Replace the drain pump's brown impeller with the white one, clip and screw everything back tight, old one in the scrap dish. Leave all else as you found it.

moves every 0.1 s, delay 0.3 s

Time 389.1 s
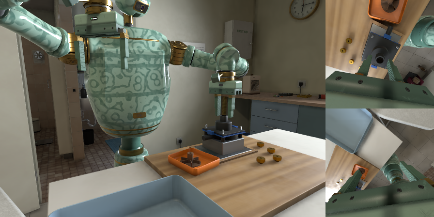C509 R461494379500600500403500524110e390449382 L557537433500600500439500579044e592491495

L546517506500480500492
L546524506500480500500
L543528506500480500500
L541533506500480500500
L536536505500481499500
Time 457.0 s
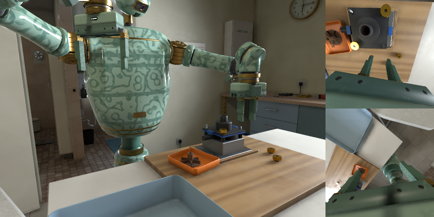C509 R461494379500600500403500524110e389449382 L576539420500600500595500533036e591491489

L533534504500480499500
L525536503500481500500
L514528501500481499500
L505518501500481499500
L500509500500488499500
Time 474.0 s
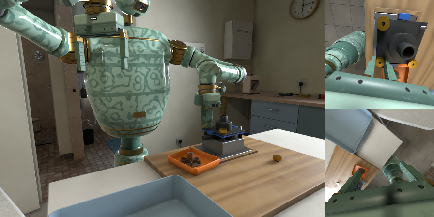C509 R460494379500600500403500524110e389449382 L542548437500600500534500406023e588499491

L499499500500445501500
L500499500500444501500
L500499500500444500500
L500500501500445500500
L500500500500445500500
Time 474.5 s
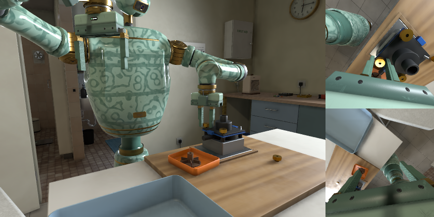C509 R460494379500600500403500524110e389449382 L542548438500600500588500452030e589496491

L500499500500444500500e501497499
L500499500500445501500
L499500500500445501500
L500500500500445500500
L499499501501445500500
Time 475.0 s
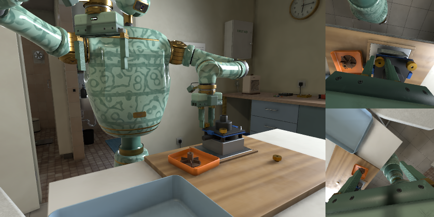C509 R460494379500600500403500524110e389449382 L542548437500600500586500550030e590493490

L500499501500444501500
L500500500500444501500
L500500500500444500500
L499499500500445500500
L499499500500444501500
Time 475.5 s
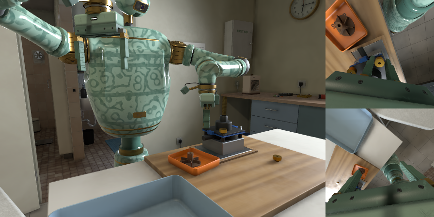C509 R460494379500600500403500524110e389449382 L542548437500600500503500600030e591490489

L500499500500445501500
L500500501501445501500
L500500501501445501500
L500500500500445500500
L500499500500444500500
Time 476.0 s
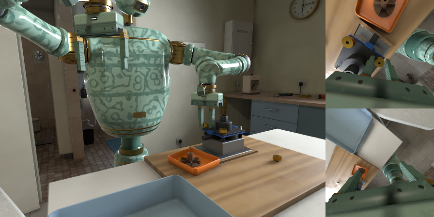C509 R460494379500600500403500524110e389449382 L542548437500600500416500554030e592487488

L499499501500444501500
L500499501500444501500
L500500500500445500500
L500499500500445500500
L499499500500452501487
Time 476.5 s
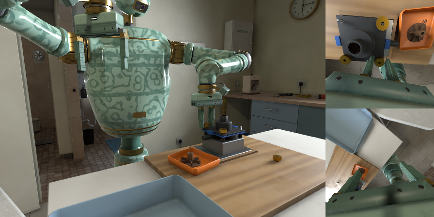C509 R460494379500600500403500524110e389449382 L542548437500600500410500456030e592483487

L500500501500489500500
L500500501500531500500
L500500500500552500500
L500500500500556500500
L500500500500555499493
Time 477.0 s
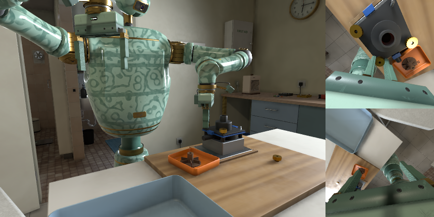C509 R460494379500600500403500524110e389449382 L542548437500600500465500406023e592481486

L500500500500555499500
L499500500500556500504e499510502
L499500500500556500500
L499500500500556500500
L499500500500557500500
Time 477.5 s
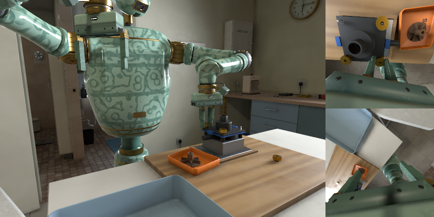C509 R460494379500600500403500524110e389449382 L542548438500600500405500468023e592484487

L499500500499556500500
L499500500499556500500
L499500501499556499500
L499500501499555499500
L499500501500556499500
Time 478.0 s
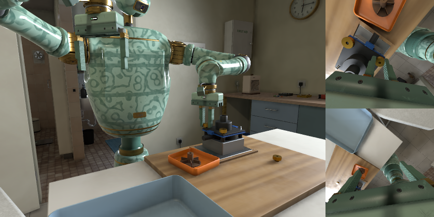C509 R461494379500600500403500524110e389449382 L542548437500600500423500564023e592487488

L499500501500556500500
L499500501500557500500
L499500501500556500500
L499500501499555500500
L499500501499555500500
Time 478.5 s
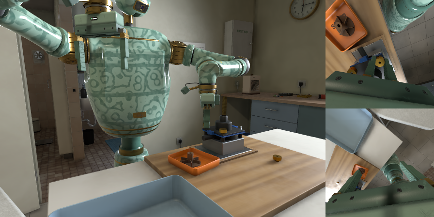C509 R461494379500600500403500524110e389449382 L542548437500600500525500597023e591490489

L499500501499556499500
L499500501500555499500e497510501
L499500501500555499500
L499500501500556500500
L499500501500556500500
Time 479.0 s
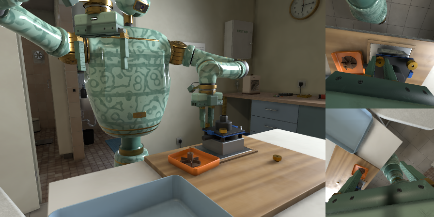C509 R461494379500600500403500524110e389449382 L542548437500600500596500529023e590493490

L500500501500555500500
L500500501499555500500
L500500501499552500500
L500500501499534499500
hold
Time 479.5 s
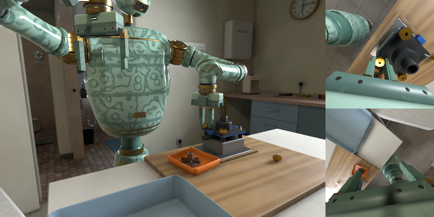C509 R461494379500600500403500524110e389449382 L542548437500600500575500434023e589497491

L500500501500502500500
hold
hold
L500500501500477500510
L500500501500454500508
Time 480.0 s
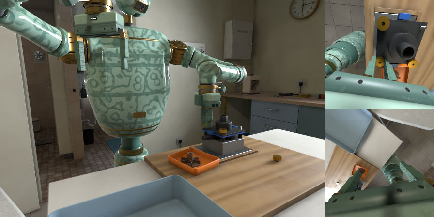C509 R460494379500600500403500524110e389449382 L542548437500600500534500406023e589499491

L500500501500445501500
L499499500500445501500
L500499500500444500500
L500499500500445500500
L500500500500444501500
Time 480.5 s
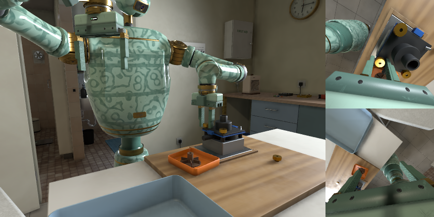C509 R461494379500600500403500524110e389449382 L542548437500600500576500435031e589497491

L500500501500444501500
L500499500500444500500
L499499500501444500500
L499499500501444501500e500497498
L500500501500444501500
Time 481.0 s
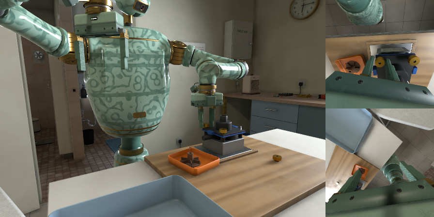C509 R461494379500600500403500524110e389449382 L542548437500600499595500531031e591493490

L500500501500444500500
L500499500500445500500
L499499500500445501500
L500500500500444501500
L500500500500444500500
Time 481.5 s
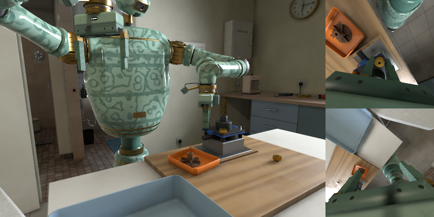C509 R461494379500600500403500524110e389449382 L542548438500600500522500597031e591491489

L500500500501444500500
L499499500500444501500
L500499501500444501500
L500499501500445501500
L500500501500445501500
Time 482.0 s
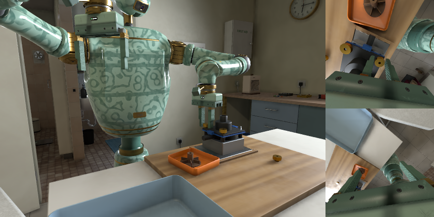C509 R461494379500600500403500524110e389449382 L542548437500600500429500570031e591487488

L500500500500444500500
L500500500501444500500
L499499500500445501500
L499499501500444501500
L500499501500444501500
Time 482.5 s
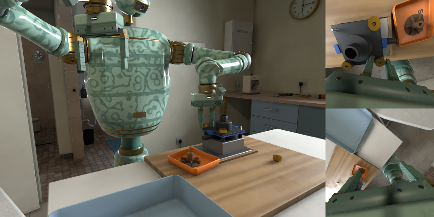C509 R460494379500600500403500524110e389449382 L542549438500600500403500475031e592484488

L500500500500453500487
L500500500500490500500
L500500500500531500500
L500499500500551500500
L500499500500555500500
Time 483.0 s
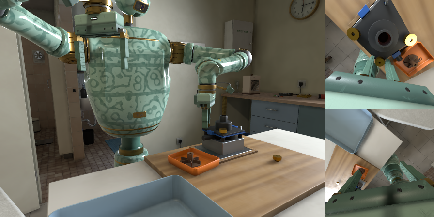C509 R461494379500600500403500524110e389449382 L542548437500600500467500406029e592481486

L500499500500555499493
L500499500500556499504
L499499500499555499500
L499499500499556499500e499509502
L499499500500556499500
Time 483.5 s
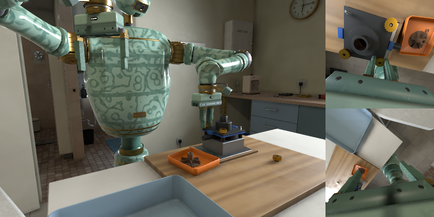C509 R461494379500600500403500524110e389449382 L542548438500600500409500458022e592483487

L499499500500557499500
L499499500500556499500
L499499500499556499500
L499499500499556500500
L499500500499555500500
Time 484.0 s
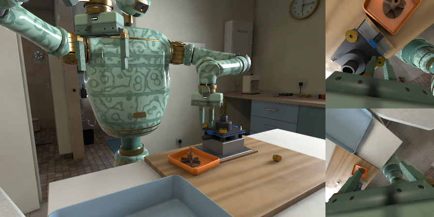C509 R461494379500600500403500524110e389449382 L542549437500600500417500556022e592487488

L499500501499556499500
L499500501499556499500
L499500501499556500500
L499500501500556500500
L499500501500556500500
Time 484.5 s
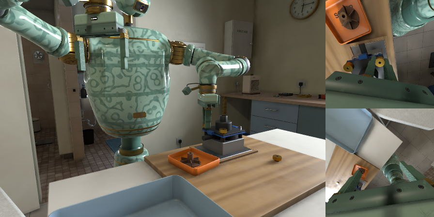C509 R461494379500600500403500524110e389449382 L542549437500600500494500600022e591490489

L499500501499555500500
L499500501499556499500e498510503
L499500501499555499500
L499500502500556500500
L499500502500556500500
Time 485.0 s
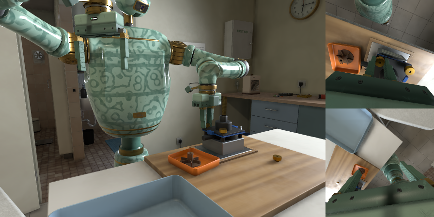C509 R461494379500600500403500524110e389449382 L542549437500600500582500557022e591493490

L499500502500555499500
L500500502500555499500
L500500502500556500500
L500500502500552500500
L500500501500533500500
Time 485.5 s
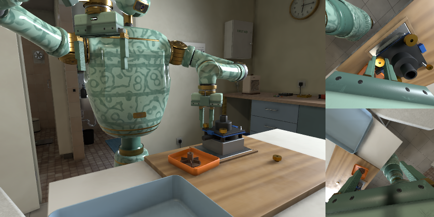C509 R461494379500600500403500524110e389449382 L542549437500600500587500451023e590497491

L500500501500513500500
hold
hold
L500500501500477500510
L500500501500454500508
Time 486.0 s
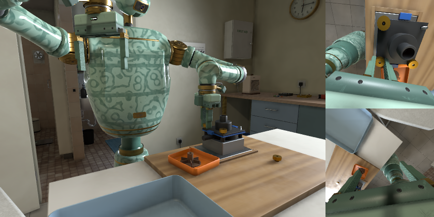C509 R460494379500600500403500524110e389449382 L542549437500600500534500406022e589499491

L500499501500444500500e501496500
L500499500500444500500
L500500500500444500500
L500500500500444500500
L500499500500445500500
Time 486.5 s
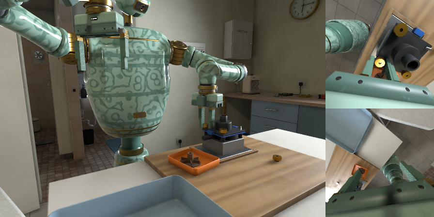C509 R461494379500600500403500524110e389449382 L542549437500600500577500436030e589497491

L500499500500444501500
L500499501500444501500
L500499501500445500500
L499500501500444500500
L499500500500445501500
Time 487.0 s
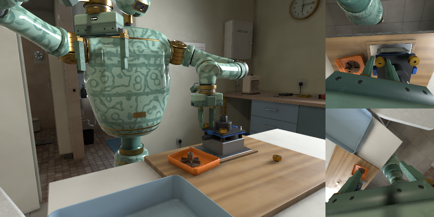C509 R460494379500600500403500524110e389449382 L542549437500600500595500533030e590494490

L500499500500444501500
L500499500501444500500
L500499500501445500500
L499500500500444501500
L500500501500444501500
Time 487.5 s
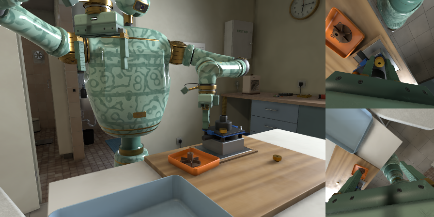C509 R460494379500600500403500524110e389449382 L542549437500600499522501598030e591490490

L500499501500444500500
L500499500500444500500
L499499500500444501500
L499500500500445501500
L500500500500445501500
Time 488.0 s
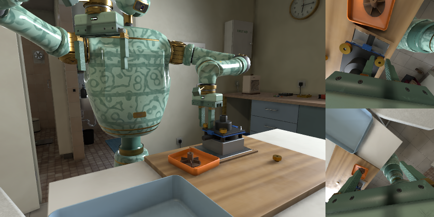C509 R461494379500600500403500524110e389449382 L542549438500600500428500570030e592487488

L500500501500445501500
L500499501500445501500
L500499500501443500500
L500500500501444500500
L499500500500445501500
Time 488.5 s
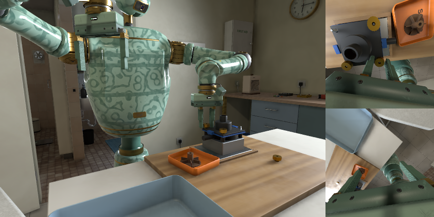C509 R460494379500600500403500524110e389449382 L542549437500600499403500476030e592484488

L500499501499452501470
L500499501500490500500
L500500500500531499500
L500500500500552499500e500509502
L500500500500557500500
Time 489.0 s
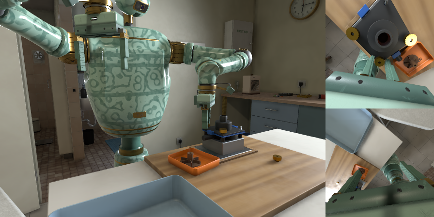C509 R460494379500600500403500524110e389449382 L542549437500600500467500405023e592481487

L500500500500557500500
L500500500500557499500
L499500500500557499500
L499500500500557499500
L499500500500556499500
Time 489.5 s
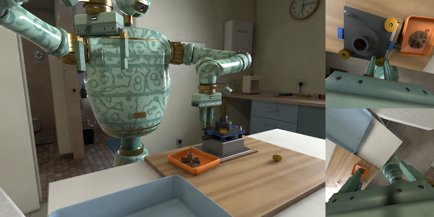C509 R460494379500600500403500524110e389449382 L542549438500600500409500459022e592484488

L499500500499556499500
L499500500499556499500
L499500500499557499500
L499500500500557499500
L499500500499556499500
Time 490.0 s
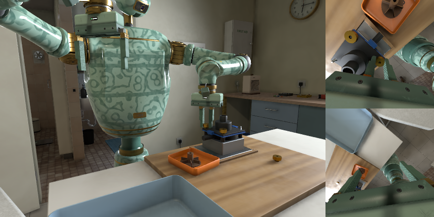C509 R461494379500600500403500524110e390449382 L542549437500600500418500557022e592487488

L499500501499548499500
L499500501499541499500
L499500501499536500500
L499500501500535500500
L499500501500535500500
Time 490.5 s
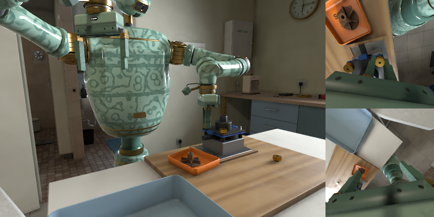C509 R461494379500600500403500524110e389449382 L542549437500600500496500600022e591489489

L499500501500534500500e498507502
L499500501500526500500
L499500501499517500500
L499500501499513500500
L499500501500513500500
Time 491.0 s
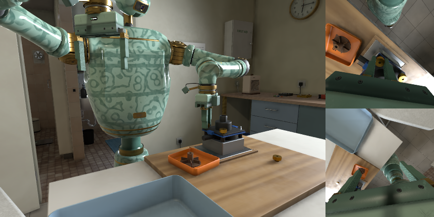C509 R461494379500600500403500524110e389449382 L542549437500600500562500579022e591492489

L499500501500513500500
L499500501500512500500
L499500501500512500500
L500499501500499500500
hold
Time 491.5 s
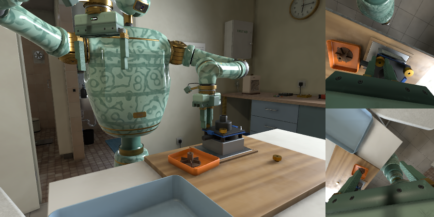C509 R461494379500600500403500524110e389449382 L542549437500600500580500560022e590493490

hold
hold
hold
L500499500500517500500
L500500500500531500500
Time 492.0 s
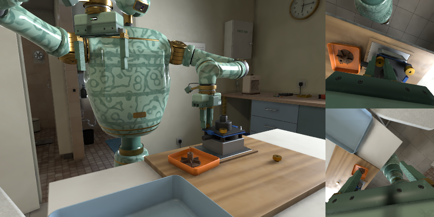C509 R460494379500600500403500524110e389449382 L542549437500600500582500557022e590493490

L500500500500525500500
hold
hold
hold
L500499501499501500514
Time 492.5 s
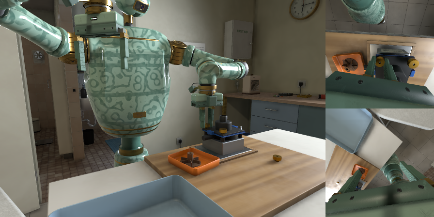C509 R460494379500600500403500524110e389449382 L542549437500600500595500531022e590494490

L500498501499500500500
L500491501500493500500
L500481500500485500500
L504469497500481500500
L511461493500480500500
L524466485500480500500
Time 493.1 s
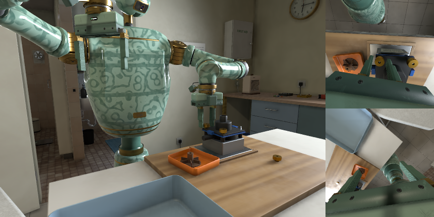C509 R461494379500600500403500524110e389449382 L542547437500600500594500534036e591493490

L535477478500480500500
L542492474501480501500
L543504472501481501500
L544513472500481500500
L543519473500480499500
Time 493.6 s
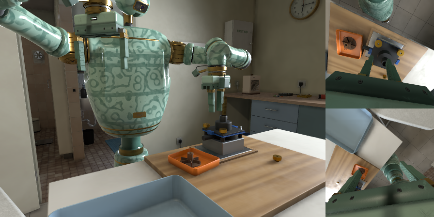C509 R460494379500600500403500524110e389449382 L552531432500600499576500565036e593481490

L541524475500480499500
L539528476500480499500
L537532476499480499500
L535535477499480499500
L531538480500480499500
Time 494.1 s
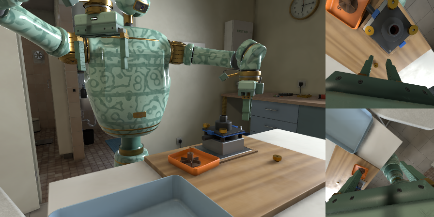C509 R460494379500600500403500524110e389449382 L575538418499600501547500588036e592484487

L526538484500481499500
L516530491499481499500
L507520496499482499500
L501511499499488499500
L500505500
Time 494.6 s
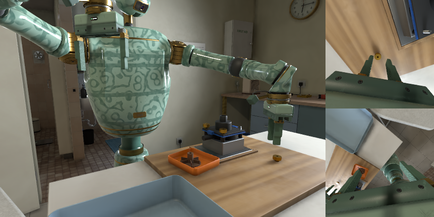C509 R461494379500600500403500524110e389449382 L592554408499600501515499599036e586492477

hold
L500500500500500500500
hold
hold
hold
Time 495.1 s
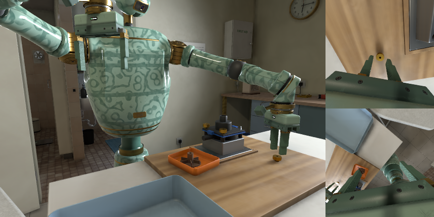C509 R460494379500600500403500524110e389449382 L595561406500600499495501600036e585495476

L499504501500492500500
L499510501500484500500
L499513501500481500500
L499514501501480500500
L499512501500480500500
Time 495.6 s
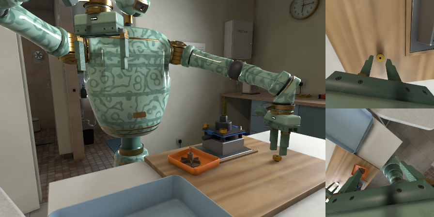C509 R460494379500600500403500524110e389449382 L595563406500600500486500599036e585495476

L500509500500481500500
L500505500500488500500
hold
hold
L500499501500500499464
